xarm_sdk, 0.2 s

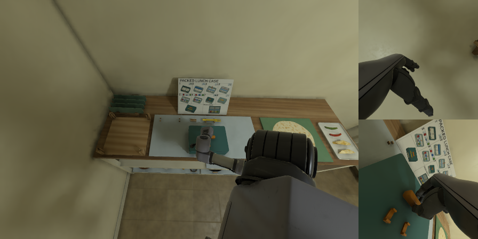R 179 -465 128, -38 -25 -89, 48 -88 5, 11, tips 14 32 124, 21 59 126, 5 59 125, -12 43 55, -28 40 51. L 386 238 296, 52 30 -80, -83 -7 -56, 96, tips 15 12 123, 26 -105 124, 5 -106 125, -16 -106 122, -40 -102 103. Base. Camera 191 -60 953, 23 -45 -86, -89 -46 0
right.set_servo_cartesian([179.3, -464.8, 127.8, 177.0, 26.8, 27.5])
right.set_gripper_position(101)
right.move_thumb(14.5, 32.4, 124.0)
right.move_index(21.5, 58.9, 125.7)
right.move_middle(5.0, 58.9, 124.6)
right.move_ring(-11.8, 42.8, 55.3)
right.move_little(-27.7, 39.9, 51.0)
left.set_servo_cartesian([385.7, 238.1, 296.2, -145.2, 12.2, -77.1])
left.set_gripper_position(850)
left.move_thumb(15.0, 12.0, 123.1)
left.move_index(25.9, -105.4, 124.4)
left.move_middle(5.0, -106.2, 125.3)
left.move_ring(-16.1, -106.3, 121.7)
left.move_little(-39.7, -102.0, 103.2)
base.move(0.0, 0.0, 0.0)

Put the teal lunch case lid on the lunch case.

right.set_servo_cartesian([178.9, -465.2, 122.9, 176.9, 26.6, 27.4])
right.set_gripper_position(0)
right.move_thumb(21.1, 71.5, 103.9)
right.move_index(19.5, 35.4, 114.7)
right.move_middle(5.0, 41.8, 114.9)
right.move_ring(-11.6, 42.4, 55.6)
right.move_little(-27.5, 40.0, 50.9)
left.set_servo_cartesian([385.8, 237.9, 296.2, -145.2, 12.2, -77.1])
base.move(-0.1, 0.0, 0.0)
